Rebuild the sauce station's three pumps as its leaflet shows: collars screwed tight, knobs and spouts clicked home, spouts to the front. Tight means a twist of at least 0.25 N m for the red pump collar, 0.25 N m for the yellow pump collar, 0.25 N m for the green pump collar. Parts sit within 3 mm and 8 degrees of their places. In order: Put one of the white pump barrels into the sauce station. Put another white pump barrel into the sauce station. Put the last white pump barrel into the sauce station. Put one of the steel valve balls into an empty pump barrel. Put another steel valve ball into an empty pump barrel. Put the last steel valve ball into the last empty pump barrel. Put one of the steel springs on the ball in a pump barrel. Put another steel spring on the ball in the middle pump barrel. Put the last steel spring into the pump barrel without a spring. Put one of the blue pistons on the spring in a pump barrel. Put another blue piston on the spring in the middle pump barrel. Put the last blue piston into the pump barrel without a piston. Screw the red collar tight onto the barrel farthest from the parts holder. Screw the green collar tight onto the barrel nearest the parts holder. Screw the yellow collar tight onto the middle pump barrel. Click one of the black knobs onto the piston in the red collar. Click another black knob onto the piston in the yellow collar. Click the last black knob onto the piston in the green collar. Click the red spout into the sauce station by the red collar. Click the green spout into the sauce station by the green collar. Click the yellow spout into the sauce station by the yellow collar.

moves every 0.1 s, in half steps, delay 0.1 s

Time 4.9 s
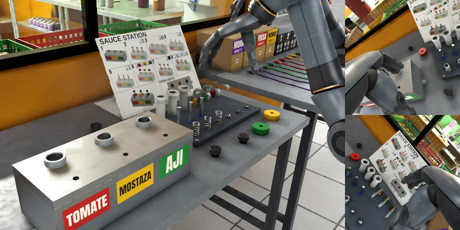C525 R566549540501600500409501541096t517487622i529606624m506607625r482607621e644569529 L535559452500600501591501459096t517513622i529394623m506393625r482393621e593581399

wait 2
Lr501511502
Lr504542495
Lr505563468
Lr504553450
Lr501526455
hold
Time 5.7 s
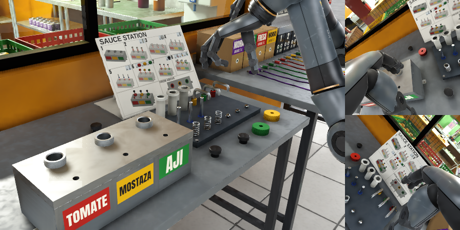C525 R566549540501600500409501541096t517487622i529606624m506607625r482607621e644569529 L535559452500600501591501459096t517513622i529394623m506393625r487455594e593581399

Lr500501493
Lr500499495
B505500495
B518500482
B533499465
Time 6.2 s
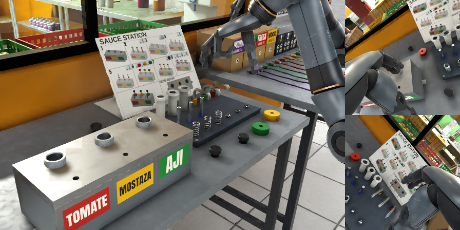C525 R566548541500600500409500541096t517487622i529606624m506607625r482607621e644569529 L535559452499600501591501459096t517513622i529394623m506393625r487460568e592581400

R491506508 B545498451
L491506511 B551497446
R498504507 B549498449
B540498460
L507494493 B526499474
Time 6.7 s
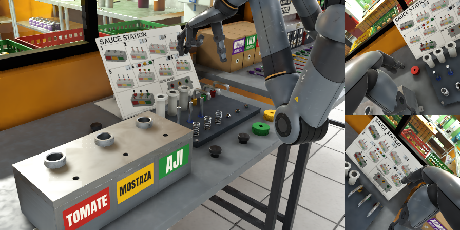C525 R565549564501600500417501556096t517487622i529606624m506607625r482607621e641569538 L520560482500600500583500444096t517513622i529394623m506393625r487459567e568581419

L507494490
R504494490 L504496490
hold
hold
hold
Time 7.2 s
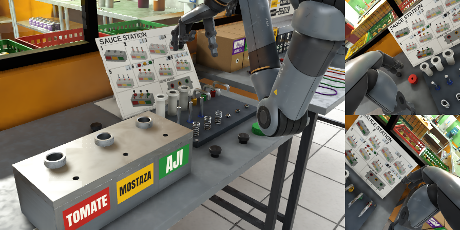C525 R566548568500600500420500560096t517487622i529606623m506607625r482607621e640569541 L517559488500600501580501441096t517513622i529394623m506393625r487459567e562581425

L499502504
hold
hold
hold
hold
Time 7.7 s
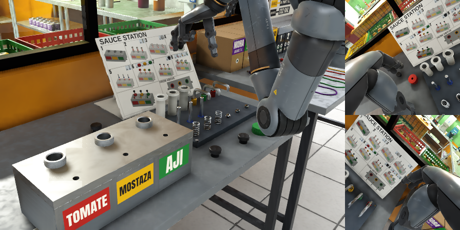C525 R566549569501600500420501560096t517487622i529606623m506607625r482607621e640569541 L517559489500600501580501441096t517513622i529394623m506393625r487459567e562581425

R499504501 L499504501
R500514500e500514500 L500514500e500514500
R501530499e499530501 L501530499e499530501
R500542500e500542500 L500542500e500542500
R499544501e501544499 L499544501e501542499
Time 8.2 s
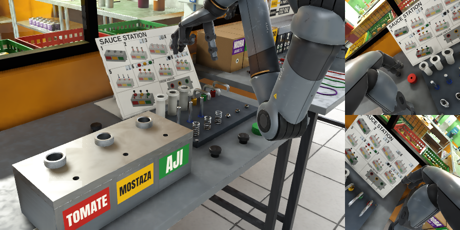C525 R566552569501600500420501560096t517487622i529606623m506607625r482607621e640572540 L517563489500600501580501441096t517513622i529394623m506393625r487459567e562584425

R500540500e499540501 L500540500e499540501
R500526500e496530504 L500526500e497532506
hold
hold
L501500499
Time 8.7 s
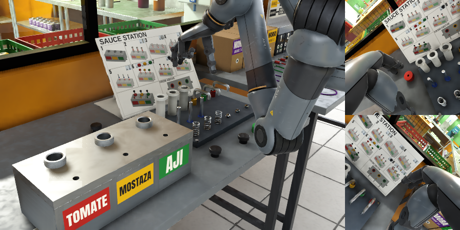C525 R566560569501600500420501560096t517487622i529606623m506607625r482607621e640581541 L517571489500600501580501441096t517513622i529394623m506393625r487459567e562593426

R501502499
hold
R501496501500502500500 L499498504500502500500t500496501i500504501m500504500
R510480507500506500500e509484520 L497490517500508500500t500490502i499509501m500510500e472496506
R521462515500510500500e521464541 L495492537500518500500t500489501i499511501m500512500e445492502
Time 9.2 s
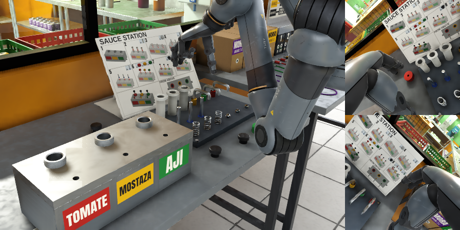C525 R566560569501600500420501560096t517487622i529606623m506607625r482607621e640581541 L517571489500600501580501440096t517512622i529395624m506394625r487459567e562592426

R530440524500516500500e529444556 L490510561500528500500t500489501i499512500m500512500e429490489
R537424531500522500500e536426566 L489530579500534500500t500488500i499512500m500512500e421486481
R543416534500526500500e548408568 L489542585500538500500t500496500i500501500m500501500e416480476
R545416534499526499500e555398558 L489548588501538499500t500487500i500505500m500506499r500500498e414472476
R544414532500524500500e555394544 L489548588503538500500t500498500m500503500r500501500e425468488
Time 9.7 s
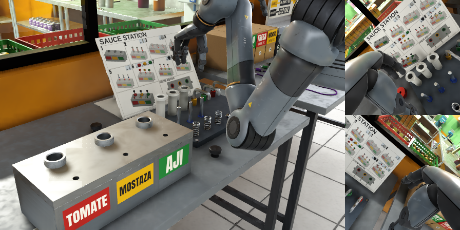C525 R574543576501600500431500573096t517487622i529606623m506607625r482607621e649564556 L515575506499600499562500421068t517495624i527412625m506411625r487459567e543589423

R543414534500524500500e551398531 L486550588503540500500t500496500i500504500m500505500e449472509
R543418534500524500500e548400520 L489550588501540499500t500496500i500502500r500500501
R538428530499522501500e542408508 L489548588503540497500t501483498i499507500m500508499r500499498
R527448521500516500500e537430500 L492546585504538499500t500499500i500501500m500501500r500499500e463466531
R516468513500508500500e525454497 L492540574503532500500t500504500m500501500e461464528
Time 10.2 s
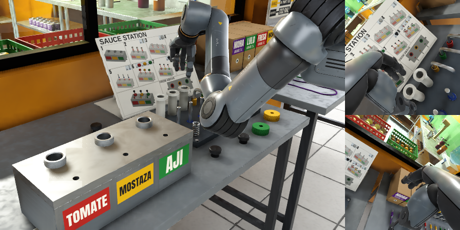C525 R586521584500600499449501586096t517487622i529606623m506607625r482607621e662537563 L512589530500600499530499404054t517486624i527416625m506416624r487460566e529581428

R507486504500504500500 L490530552503524500500m500498501e478474526
L496518533503514500500i500499500
L499508516503506500500
hold
hold
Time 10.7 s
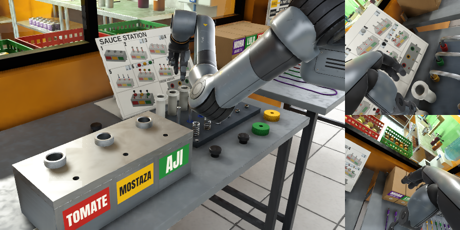C525 R588517586500600499453501588096t517487622i529606623m506607625r482607621e666531563 L510596542500600499511499401057t517490624i527416625m506416625r487459567e524575434

R499500499 Lt500501500
hold
hold
hold
R500498500
hold
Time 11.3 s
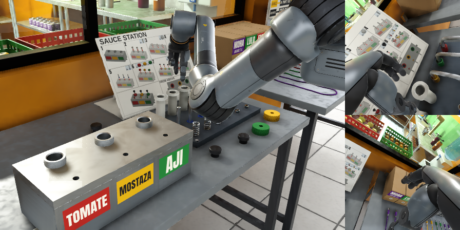C525 R588517586501600499453501588096t517487622i529606623m506607625r482607621e666531563 L510596542500600500511500401058t517491624i527416625m506416625r487459567e524575434

R497500500
hold
R500500500 L501500501
L511508506
L524516510e501500501
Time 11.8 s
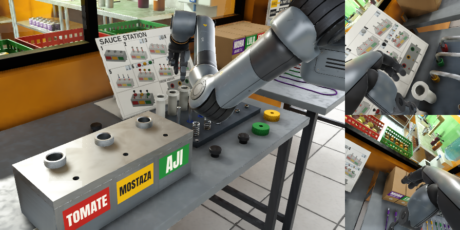C525 R588517586501600499453501588096t517487622i529606623m506607625r482607621e666530563 L510596542500600500511500401058t517491624i527416625m506416625r487459567e524575434

L521536507e501504496
L508554503
L501554501
L500538500e499502490
L501520499e491496492
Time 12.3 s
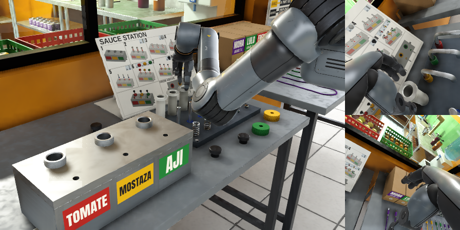C525 R588517586500600499453501588096t517487622i529606623m506607625r482607621e666531563 L514606544500600500511500401058t517491624i527416625m506416625r487459567e525577433

hold
hold
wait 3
L499500499
hold
hold
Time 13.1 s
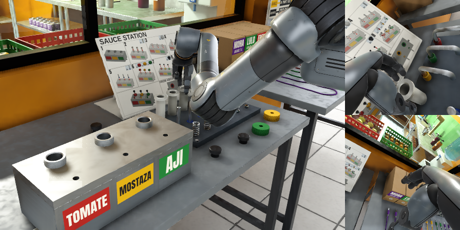C525 R588517586500600499453501588096t517487622i529606623m506607625r482607621e666531563 L514609544500600500511500401058t517491624i527416625m506416625r487459567e524576432

Lt500498500i500501500m500502500
Lt500495500i500505500m500505500
Lm500505500
Lt500496500i500505500m500505500
Lt500496500i500505500m500506500
Lt500496500i500505500m500506500
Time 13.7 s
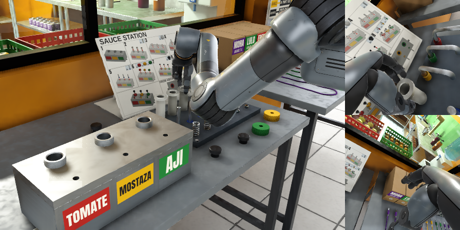C525 R588517586500600499453501588096t517487622i529606623m506607625r482607621e666531563 L514609544500600500511500401048t517486624i526421625m506422625r487459567e524576432

Lt500496500i500505500m500506500
Lt500496500i499505500m500506500
Lt500501500i499506500m500501500
Li499506500
Lt500494499i500502499m500503498
Lt501487498i500502499m500506498r500500497
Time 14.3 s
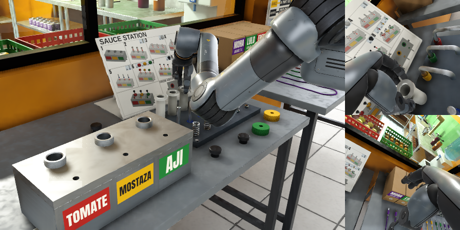C525 R588517586500600499453501588096t517487622i529606623m506607625r482607621e666531563 L514608544500600500511500401040t517485624i526429625m506428625r487459567e524576432

Lt501489499i500501499m500505499
L500482500t501490499i500503499r500500497
L500460500t501489498i500505499m500506498r500500497
L499430499m500507498r500500497
L496406496500498500500r500500497
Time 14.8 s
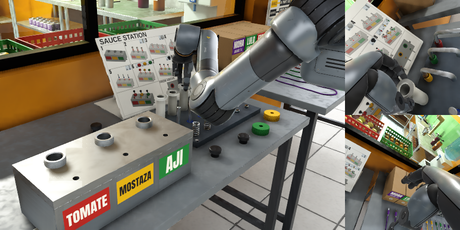C525 R588517586501600499453501588096t517487622i529606623m506607625r482607621e666531563 L514605544500600500511500401038t517482624i526428624m506428625r487459563e523575432

L493394490500494500500t501488498i500506499r500500497
L489390483500494500500t501486498m500508498
L480394472500494500500t501485498i499507499r500499497
L470400462500494500500t501484498
L459414448499494499500t501484497m500509497
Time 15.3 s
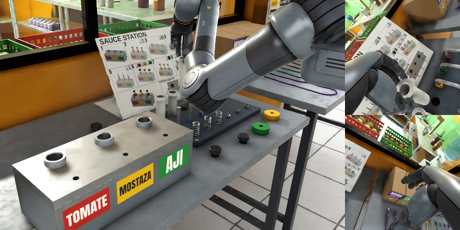C525 R588517586500600499453501588096t517487622i529606623m506607625r482607621e666531563 L511577540500600501515501401037t517482623i526428624m506429625r487459559e518569435

L450428434497494500500r500499499
L442450423499494501500
L436470417500494500500
L432486413499494499500
L432496410499494499500
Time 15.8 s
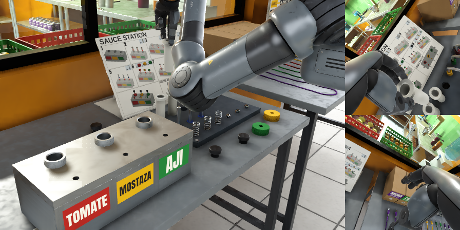C525 R588517586500600499453501588096t517487622i529606623m506607625r482607621e666531563 L497561522499600501521501402037t517481624i526428625m506429625r486458557e511566426

L433502408499494499500
L436504408500494500500
L439504408499494501500
L440506407497494500500
L442504406499494499500
